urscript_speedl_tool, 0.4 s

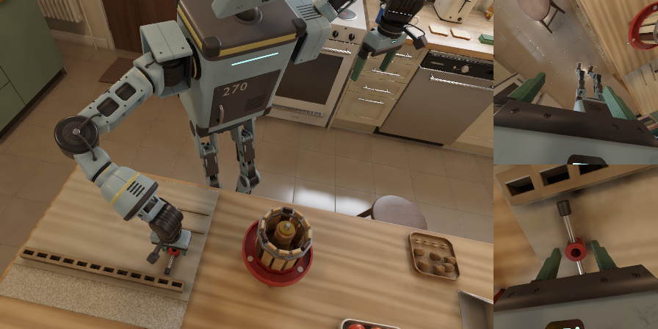R -150 957 369, 1 100 0, -98 0 18, 58. L 409 491 750, 0 100 0, -87 0 -50, 110. Base. Camera 986, 7 79 61, 100 -9 0

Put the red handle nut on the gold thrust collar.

speedl(in_tool([0.000, -0.001, 0.001, 0.00, 0.00, -0.03]), a=5) # right
rq_move(206) # right
speedl(in_tool([0.000, 0.000, 0.000, 0.00, 0.00, 0.00]), a=5) # left
rq_move(0) # left
set_base([0.000, 0.000, 0.000])
